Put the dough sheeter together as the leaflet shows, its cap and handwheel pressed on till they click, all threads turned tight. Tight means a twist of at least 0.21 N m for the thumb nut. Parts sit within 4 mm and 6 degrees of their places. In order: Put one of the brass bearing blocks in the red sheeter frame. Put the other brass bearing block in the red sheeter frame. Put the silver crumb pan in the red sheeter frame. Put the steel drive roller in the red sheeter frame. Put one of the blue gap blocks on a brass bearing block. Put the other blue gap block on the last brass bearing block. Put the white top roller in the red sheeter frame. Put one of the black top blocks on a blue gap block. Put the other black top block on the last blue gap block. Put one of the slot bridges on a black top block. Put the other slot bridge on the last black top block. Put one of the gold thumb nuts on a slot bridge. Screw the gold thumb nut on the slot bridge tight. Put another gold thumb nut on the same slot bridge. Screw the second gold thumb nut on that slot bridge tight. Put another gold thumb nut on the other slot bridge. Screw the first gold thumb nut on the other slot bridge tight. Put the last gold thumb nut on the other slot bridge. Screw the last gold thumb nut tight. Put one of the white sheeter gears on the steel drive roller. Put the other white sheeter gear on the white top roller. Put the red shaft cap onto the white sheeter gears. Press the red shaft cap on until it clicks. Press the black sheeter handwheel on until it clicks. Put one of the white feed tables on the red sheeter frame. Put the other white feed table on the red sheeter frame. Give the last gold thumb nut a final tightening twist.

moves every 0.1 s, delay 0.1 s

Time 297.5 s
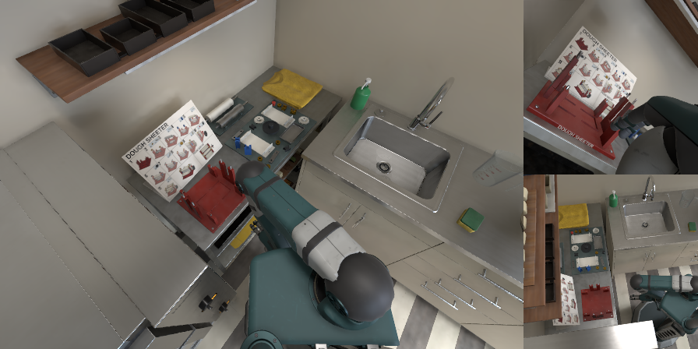C558 R498729317469588536452453574096t515488623i521606624m504606625e494633329

hold
B503500499
B511500496
B521500493
B532500489
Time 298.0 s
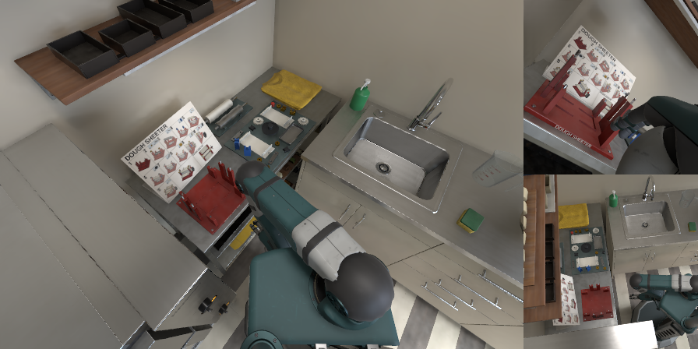C558 R498729318469588536452453574096t515488623i521606624m504606625e494633329

B542499485
B549499482
B556499481
B561499480
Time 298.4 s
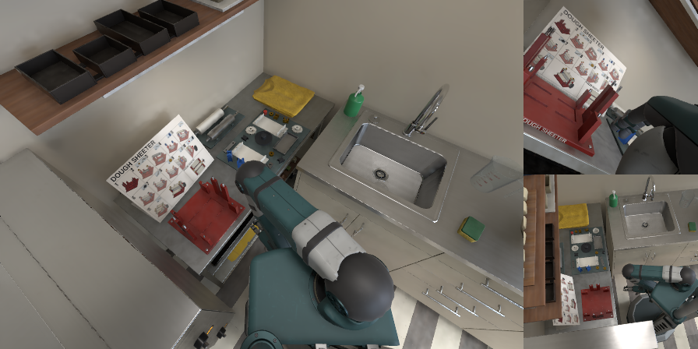C558 R498729317469588536452453574096t515488623i521606624m504606625e494633326

B565499478
B567499477
B567498476
B564498477
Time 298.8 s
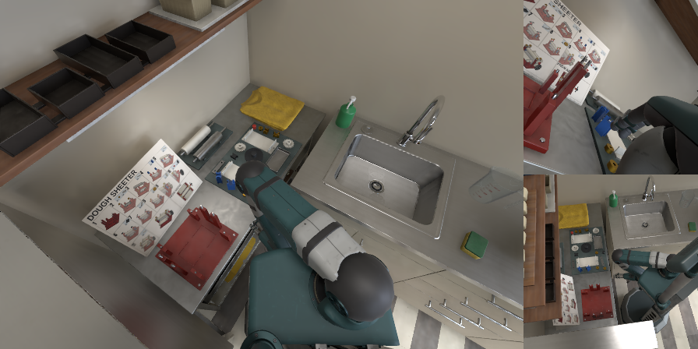C558 R498729317469588536452453574096t515488623i521606624m504606625e493633325

B561499480
B556499483
B549499483
B542499486
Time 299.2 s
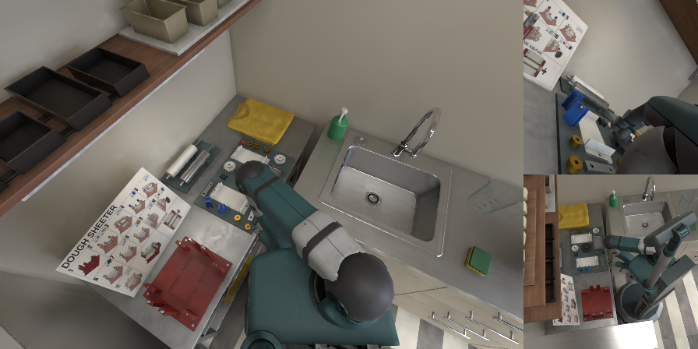C558 R498730317469588536452453574096t515488623i521606624m504606625e494633326

B532499490
B521500493
B511500497
B503500503
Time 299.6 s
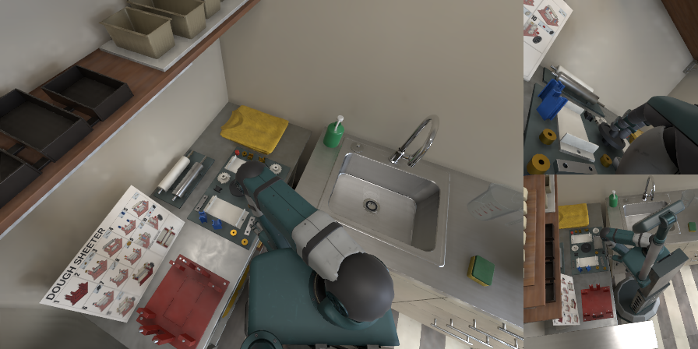C558 R498730316469588536452453574096t515488623i521606624m504606625e494633328

B499500515
B499500530
B500500545
B500500556
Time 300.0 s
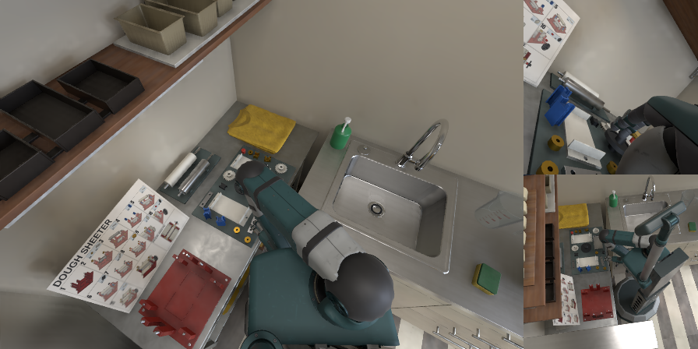C558 R498729317469588536452453574096t515488623i521606624m504606625e495633330

B500500564
R499500499 B500500569
B500500572
B500500570
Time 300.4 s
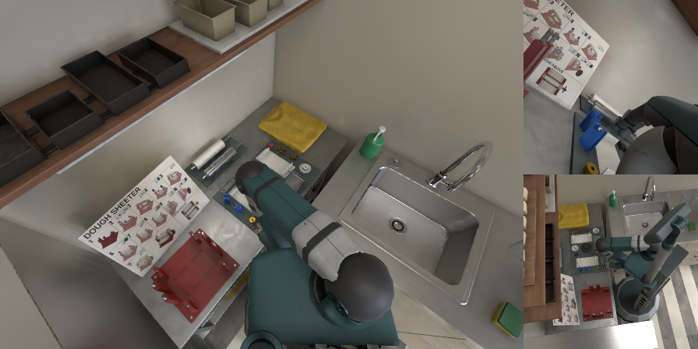C558 R498730317469588536452453574096t515488623i521606624m504606625e496633331

R500500500500500500500 B500500565
B500500555
B500500545
R501499500 B500500531
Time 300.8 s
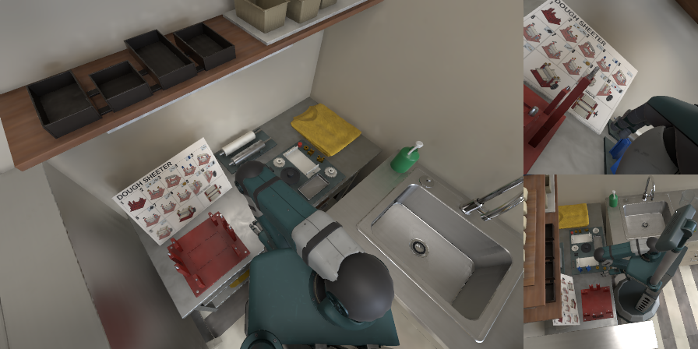C558 R498730317469588536452453574096t515488623i521606624m504606625e495633330

B500500516
R501500501
hold
hold
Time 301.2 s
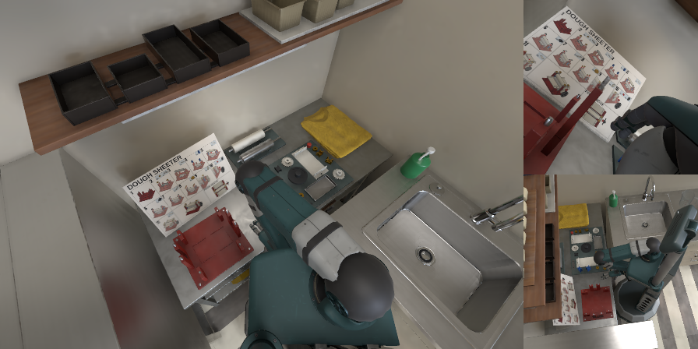C558 R498729317469588536452453574096t515488623i521606624m504606625e494633329

hold
hold
Rm500498500
Ri498500500m500481499
Ri496500500m500456485
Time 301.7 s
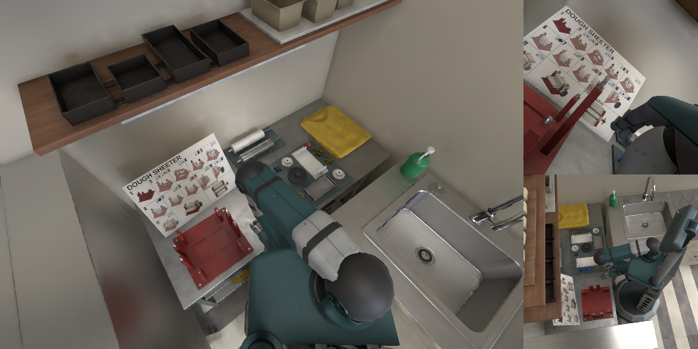C558 R498729317469588536452453574096t515488623i521606624m504606625e494633329

Ri495500500m501446462
Rm502461457
Ri498500500m502484470
Rm501496488
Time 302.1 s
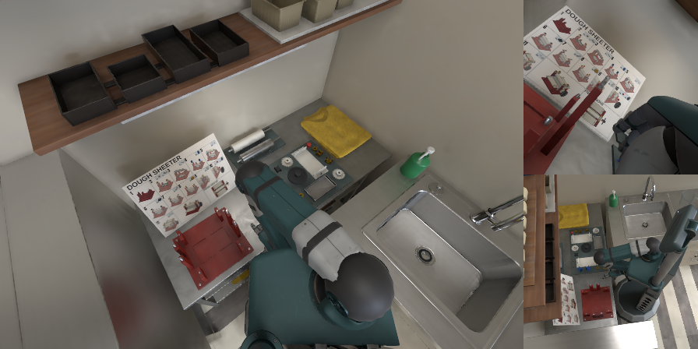C558 R498729317469588536452453574073t515488623i516604624m505548590e494633329

Rm500499493
Rt500501500i500499500
R501497502499500497500t500504501i500496501
R501493506496499492500t500508502i500492502m500500497
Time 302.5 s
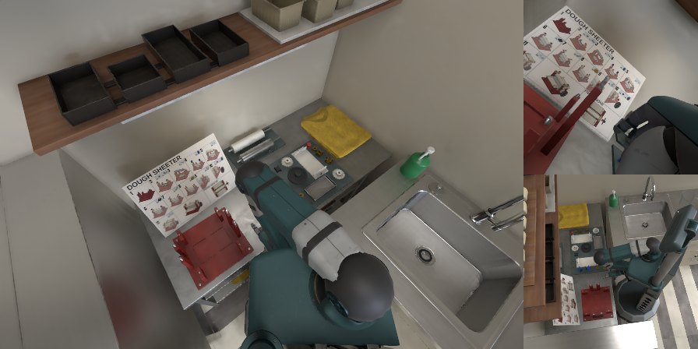C558 R498729317469588536452453574071t515488623i516605624m506544575e494633329

R501488510492498486500t500506502i500495502
R502484513486497480500t500502501i500499501m501500500
R504480516483496476500m500500501
R506476519483493475500t500499499
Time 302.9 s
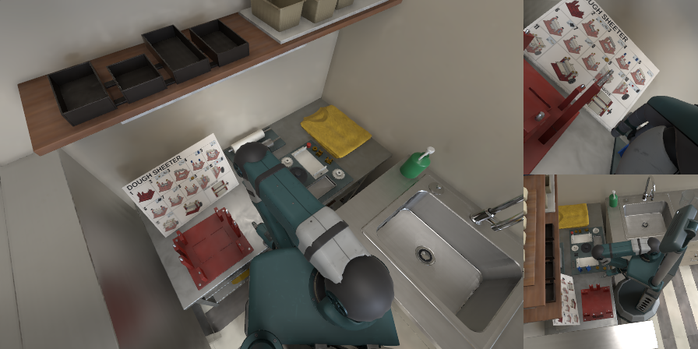C558 R499725320487596524442473577062t515494625i516599626m506544573e495612332

R508473520487491477500t500503500i500498500m500500501
R510471521491489481500t500504499i500498499
R512469522495488483500t500504500i500494499
R514469523498487486500t500505500
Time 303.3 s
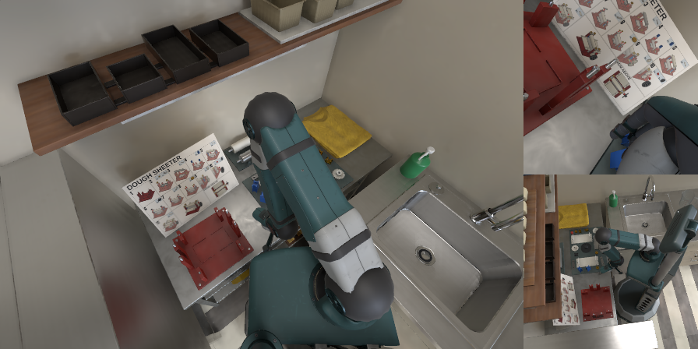C558 R503714328518598506430508570057t515497625i516594627m506544574e505574327

R515468523500487487500t500505500i500496498
R517468522501486488500t500506500
R520467522503486489500t500510500i500496500
R523465523505485489500t500505500i500495500
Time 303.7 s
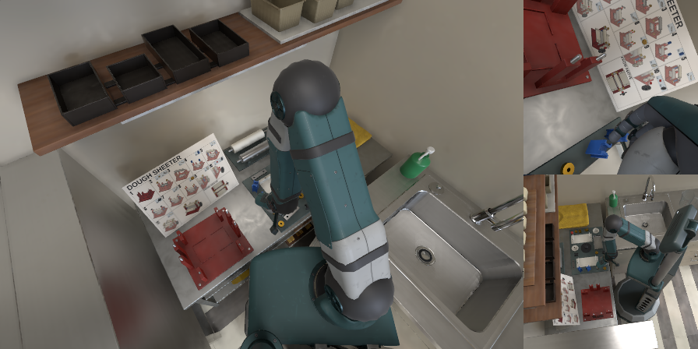C558 R510700338536593511420524555049t516503625i516589625m506544574e517555318

R524465523506485489500t500504500i500495500
R525466522504485489500t500503500i500495500
R527466520503486488500i499495500
R529465520503486488500t500503500i500495500
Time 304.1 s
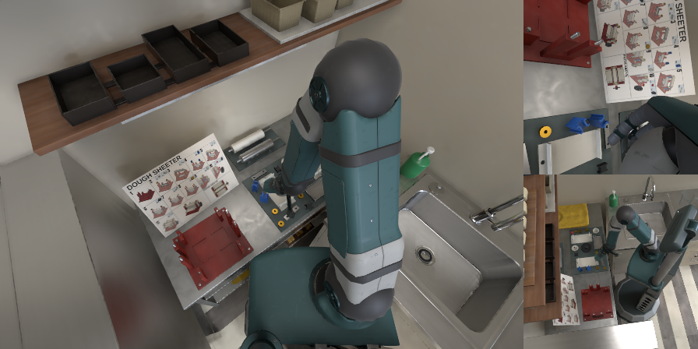C558 R520685348546585527414534538039t516509625i516583625m506544574e528543307

R529467519504487489500t500503500i500495500
R528469518506488490500t500503500
R521478512505491492500t500504500
R511490505t500504500
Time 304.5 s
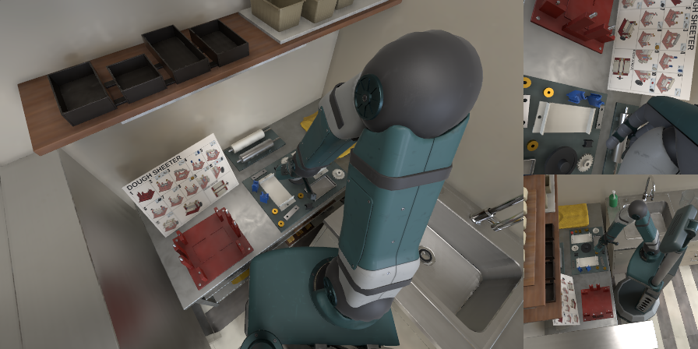C558 R531670357552574542414546524033t515513625i515577625m506544574e536536294

Rt500502500i500496500
Rt500508499i500490499m500500497
Rt500501500i500501500m499500500
R501500500i500504500m500500501
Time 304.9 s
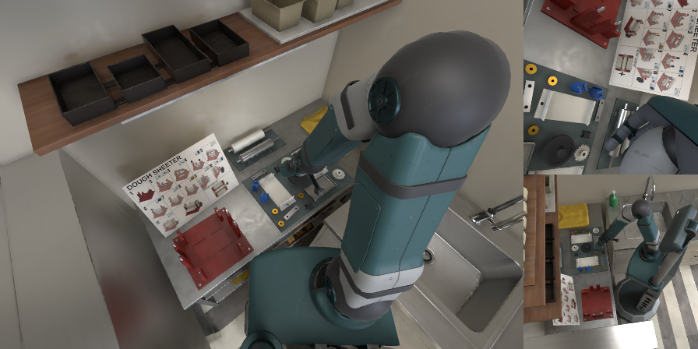C558 R534667358553572545415549521026t515518624i515572625m506544574e538535292

R503503504500503501500t500499500i500504500
R510513518500514506500
R517522533500525510500t500502500i500499500
R522527540501529513500t500506499i500495499m500500498
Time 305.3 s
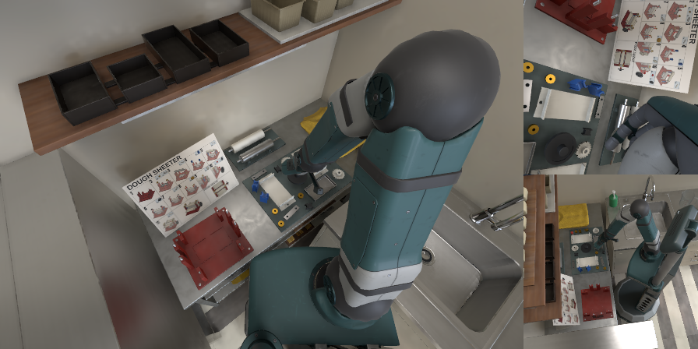C558 R536669361554574540416546529026t515518624i516575625m506544574e538537297

R523528541502530513500t500501500i500499500m500500499
R524527539502530514500t500504500i500496500m500500499
R524527539502530514500t500499500i500501500m500500501
R526528540503529514500t500504500i500496500m500500499
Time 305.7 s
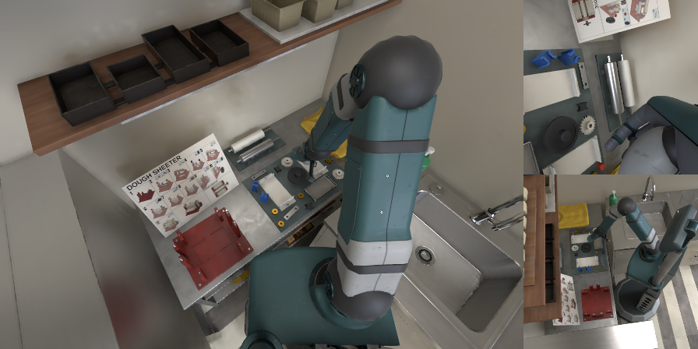C558 R545682377551584517430529565022t515522624i516573625m506544573e542548315

R528529539503529514500t499500500i499500500m500500501
R530529538504529514500t500499500
R532528536505529514500i500501500
R534528535505529514500
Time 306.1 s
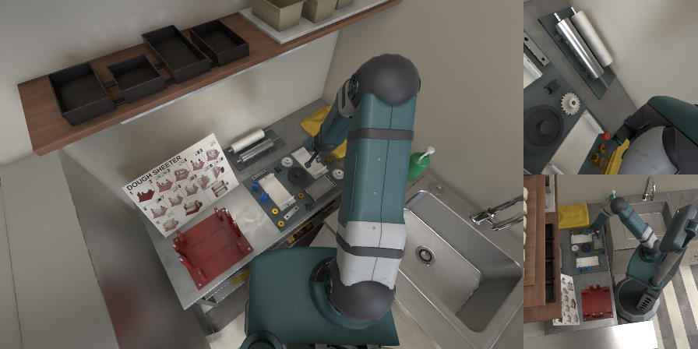C558 R557695394536593501460515591020t515523624i515571625m506543574e549562329

R536529535505529515500t500501500
R538529534506529515500t500505500i500496500m500500499
R540529532506529515500t500500501i500501500m499500500
R540529531506528514500t500505499i500495499m500500499
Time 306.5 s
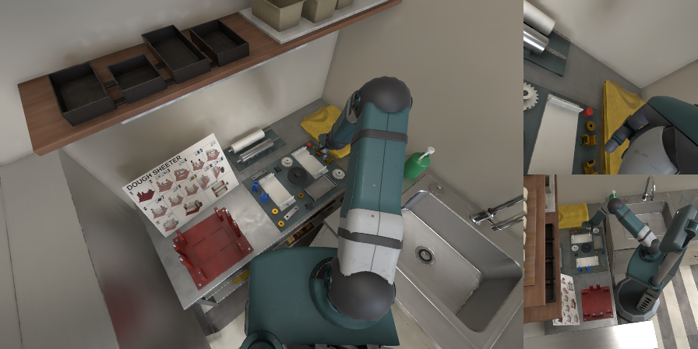C558 R571708409514599496501504600019t515523624i515571625m506544574e558578338

R540529531507527514500t500501500i500499500m500500501
R540529531508527514500t500499500i500500501
R537526527507525513500
R523516516505515508500
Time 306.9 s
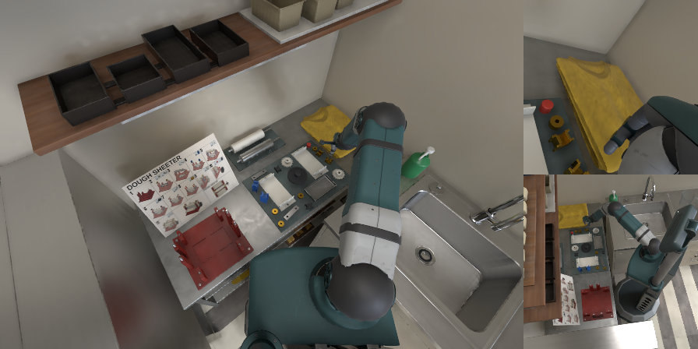C558 R587720422491600503541500591016t515525624i515570625m506543574e568598342

hold
hold
hold
R501500500
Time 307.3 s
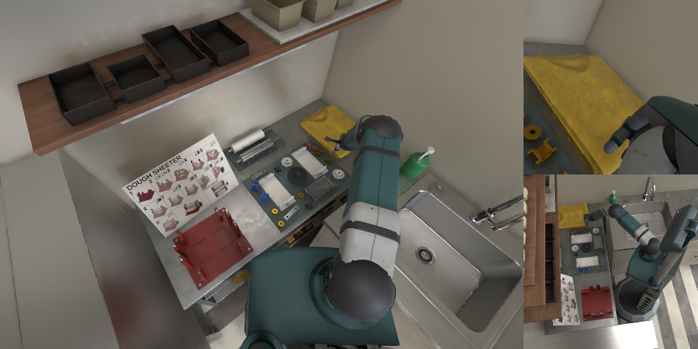C558 R592724427485598509552500585018t515524624i516570626m506543574e570605343

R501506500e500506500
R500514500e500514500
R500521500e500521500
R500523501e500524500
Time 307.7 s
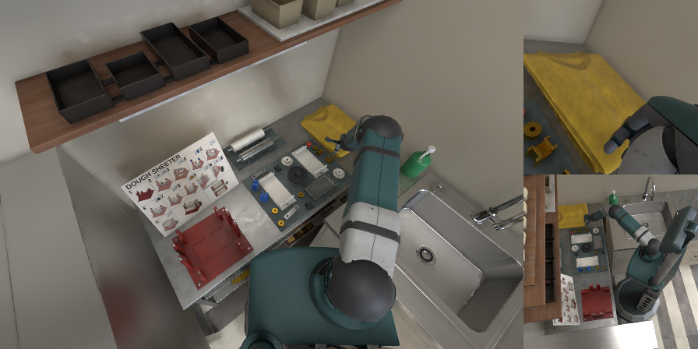C558 R592725427485598509552500585018t515524624i516570626m506543574e570605343

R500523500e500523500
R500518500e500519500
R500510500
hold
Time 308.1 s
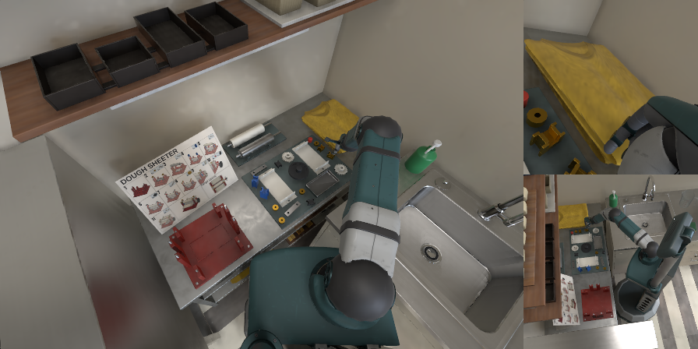C558 R592725427485598509552500585018t515524624i516570626m506543574e570605343

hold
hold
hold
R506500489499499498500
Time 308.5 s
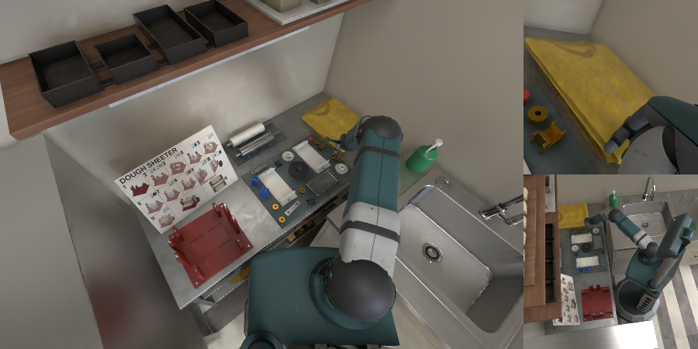C558 R592725427485598509552500585018t515524624i516570626m506543574e570606343

R511500481498498497500
R509500486
hold
R500500500
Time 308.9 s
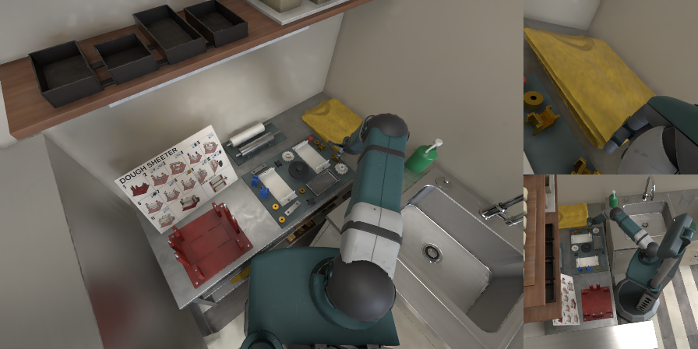C558 R596725422488599507551500586018t515524624i516570626m506543574e572603342

hold
R500502499
R500512499
R499522501
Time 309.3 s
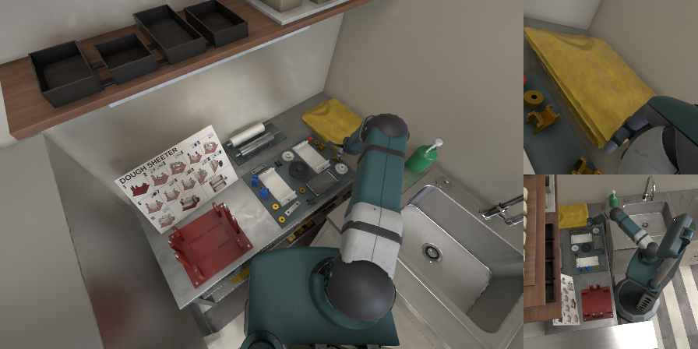C558 R596726422488599507551500586018t515524624i516570626m506543574e572603342

R498525501
R498522500
R499516500
R500510500
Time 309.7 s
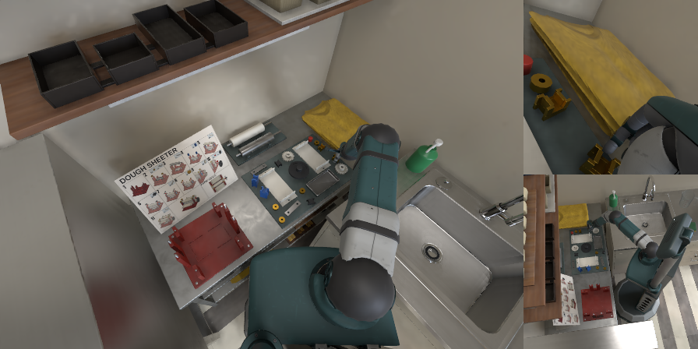C558 R595736422488599507551500586018t515524624i516570626m506543574e572612342

R500505500
hold
Rt500505500i500494499
hold
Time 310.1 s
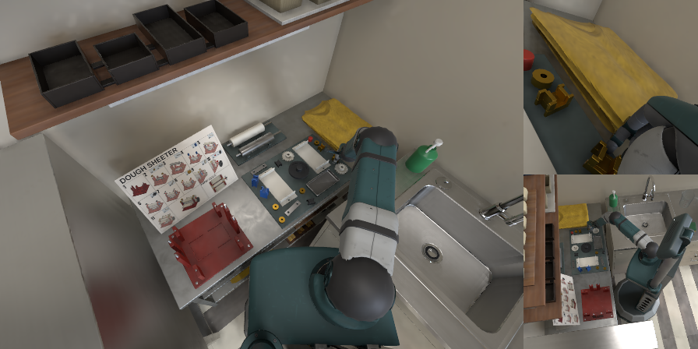C558 R595737422488599507551500586018t515524624i516570626m506543574e572615343

Ri500494500
Rt500505500i500501500
hold
Rt500505500
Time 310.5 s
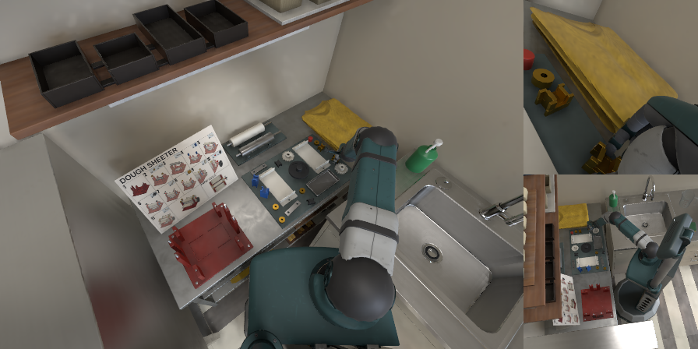C558 R595737422488599507551500586012t516528625i516566625m506543575e572614343

Rt499505500
Rt499506500
Rt500502499i500499500
Rt500505498i500494499m500500498
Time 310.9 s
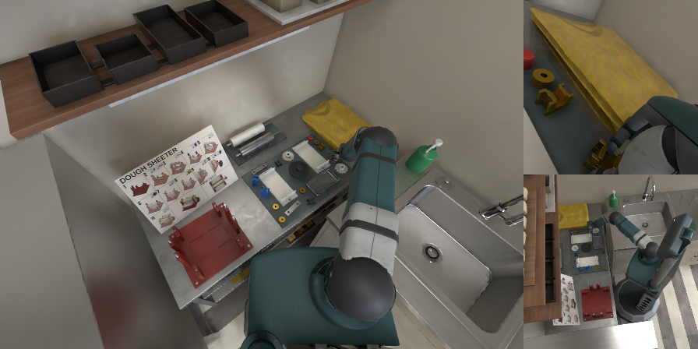C558 R595737422488599507551500586009t516531625i516568625m506544575e572614343

Rt500506498i500492499m500500497
Rm500500497
Rt500507498m500500497
Rm500500497
Rm500500497
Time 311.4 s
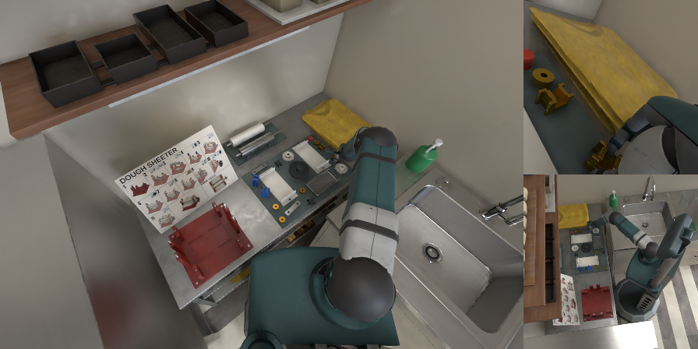C558 R595737422488599507551500586008t516532624i515566626m506544571e572615343

hold
Rm500500497
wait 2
Ri501494498m500501498
hold
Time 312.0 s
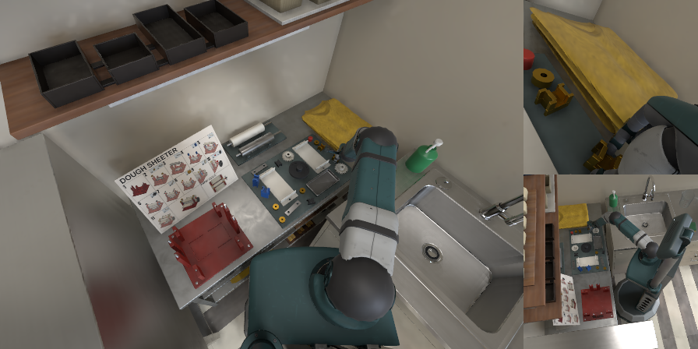C558 R595737422488599507551500586009t515532624i515566625m506544565e572615343

hold
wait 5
R500492500
R500480499
R498463499
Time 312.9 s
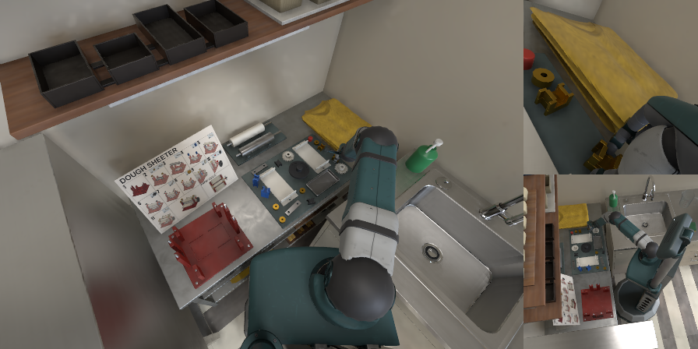C558 R595736422488599507551500586009t515532624i515566625m506545565e572613342

R492452497500499500500t500505499i501494499
R475460492500496500500t500506499
R458475486500493500500
R448487483499492500500
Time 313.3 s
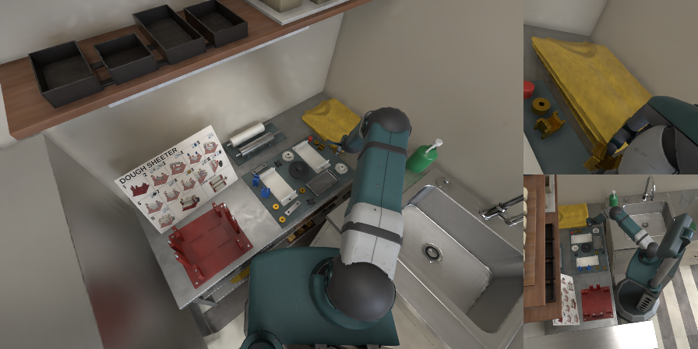C558 R590720420488599507549499587009t515532624i515566625m506545565e569596341

R446494482499491500500
R445499481499491500500
R445500480500491501500
R446500479500491500500
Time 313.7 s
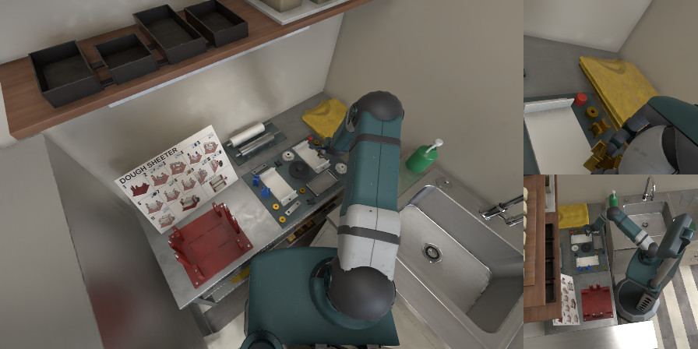C558 R568716412487599505537500593009t515532625i515566625m506545565e559586341

R447500476499490500500
R448500473499490500500
R449500470500491501500
R451499468500491501500
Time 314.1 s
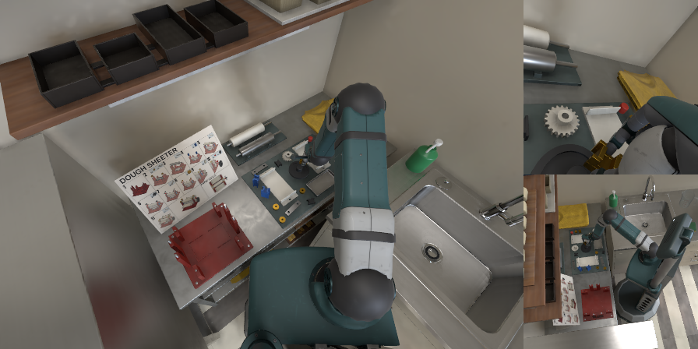C558 R546716401487599503523500597009t515532625i515566625m506545565e548582341

R453500466500490500500
R454500464500489500500
R456500462499489500500
R459500459499490500500
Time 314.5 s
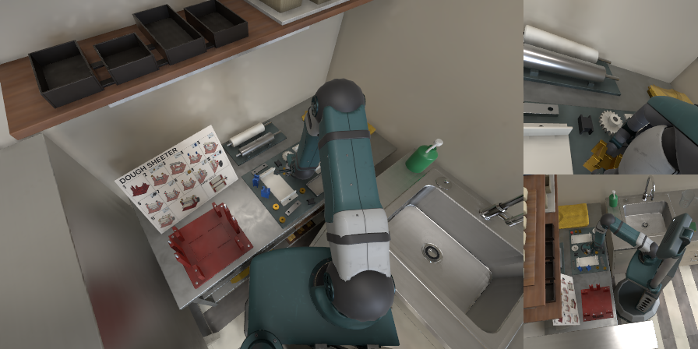C558 R526716386486599502508499600009t515532625i515566625m506545565e536578339

R461500457500490501500
R463499455500489501500
R466500452499489500500
R469502451499488500500
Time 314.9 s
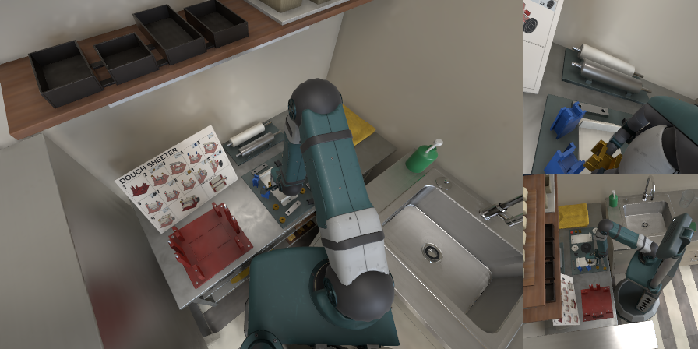C558 R510716368486599499492500600009t515532625i515566625m506545565e524577336

R471506451500488500500
R474518456500489501500
R479531464499491501500
R487541479499494500500
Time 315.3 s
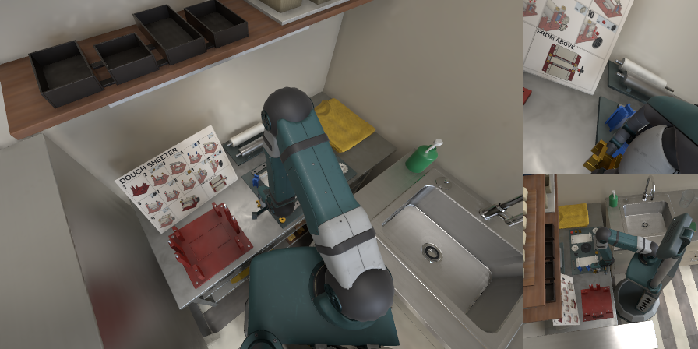C558 R498720348487599497475500597009t515532625i515566625m506545565e510581334

R494545492
R499535498
R500522499
R500509500
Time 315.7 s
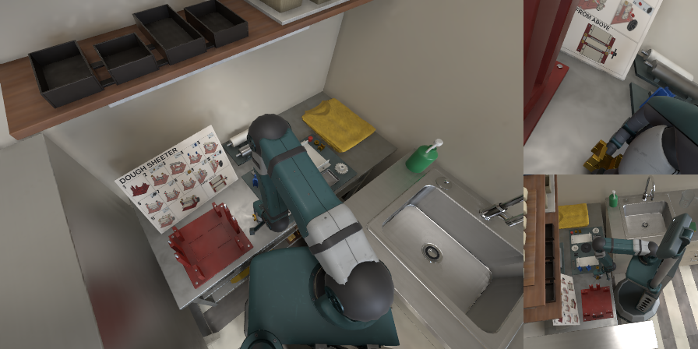C558 R495737342487599495470501595009t515532625i515566625m506545565e504600336

R500502500
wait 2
R500500501
R500501501501499500500
R499501501503491495500
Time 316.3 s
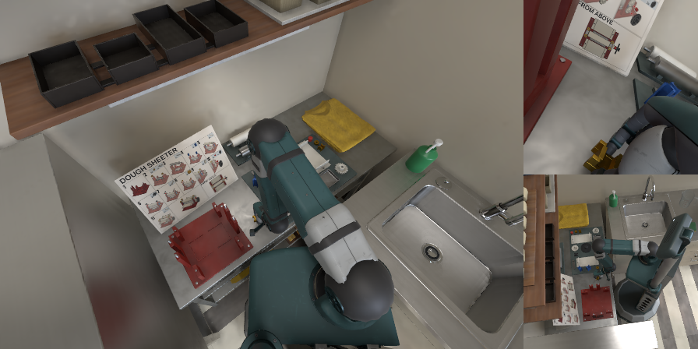C558 R495740342487599495470501595009t515532625i515566625m506545565e504602337

R497501500505482489500
R497501500506478487500
R498501499508477487500
R498502498509477487500
